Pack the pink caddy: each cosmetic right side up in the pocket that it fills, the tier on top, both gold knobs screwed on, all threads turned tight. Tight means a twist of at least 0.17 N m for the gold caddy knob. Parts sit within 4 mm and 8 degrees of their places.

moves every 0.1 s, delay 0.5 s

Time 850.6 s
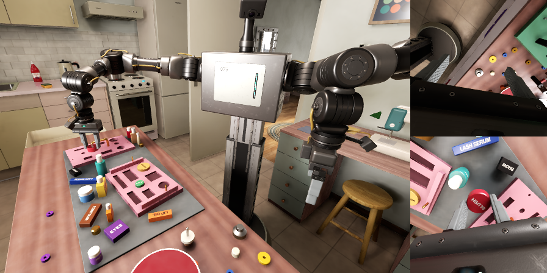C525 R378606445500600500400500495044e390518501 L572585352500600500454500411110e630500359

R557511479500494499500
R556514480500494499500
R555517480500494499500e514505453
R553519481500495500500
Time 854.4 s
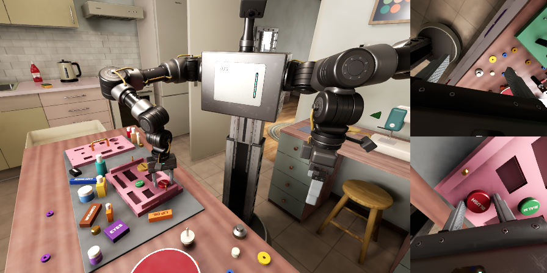C525 R459634415500600500406500466055e414536442 L572585352500600500454500411110e630500359

R479479458500487500500
R476486452500485500500
R475493451500485500500e518490483
R475498450500485500500
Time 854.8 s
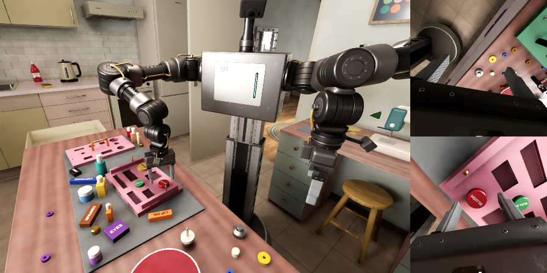C525 R457625411500600500407500462073e413529443 L572585352500600500454500411110e630500359

R475503451500485500500
R476507452500484501500
R476513452499485501500
R477518455499486500500
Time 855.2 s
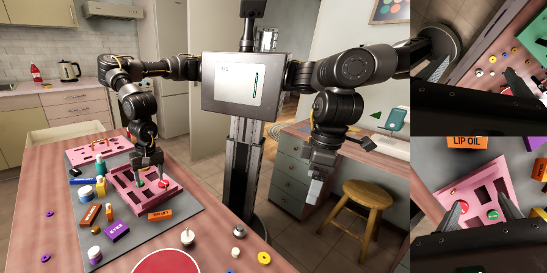C525 R448618393500600500416500445073e417523439 L572585352500600500454500411110e630500359

R480523461499488500500
R484525469500490501500
R490523480499493501500
R496518490e523528491
